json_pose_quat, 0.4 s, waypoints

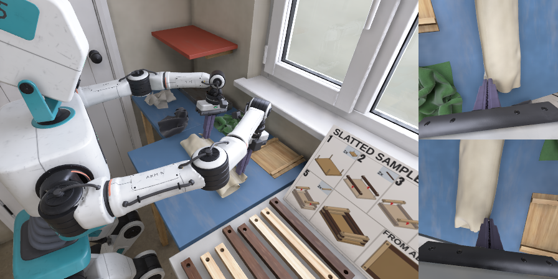R 565 -179 795, -21 -1 -98, 98 0 -21, 2. L 567 72 794, -21 0 -98, -98 -1 21, 2. Base. Camera 147 -648 1452, 40 66 -63, 85 -52 -1
{"right": {"position": [0.565, -0.179, 0.795], "rotation": [0.071, -0.702, -0.704, 0.077], "gripper": 0.002}, "left": {"position": [0.567, 0.072, 0.794], "rotation": [0.075, 0.706, -0.701, -0.075], "gripper": 0.002}, "base": [0.000, 0.000, 0.000]}

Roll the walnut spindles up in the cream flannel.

{"right": {"position": [0.563, -0.180, 0.783], "rotation": [0.070, -0.703, -0.704, 0.076], "gripper": 0.004}, "left": {"position": [0.566, 0.072, 0.782], "rotation": [0.074, 0.706, -0.700, -0.074], "gripper": 0.005}}
